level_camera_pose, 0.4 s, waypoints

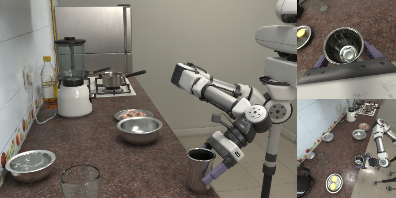R 143 433 744, -76 62 -19, -24 1 97, 98. Camera 492, 0 28 96, 100 0 0
R536608436424562481476501597098

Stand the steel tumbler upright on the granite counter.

R538607437424562481476501597110
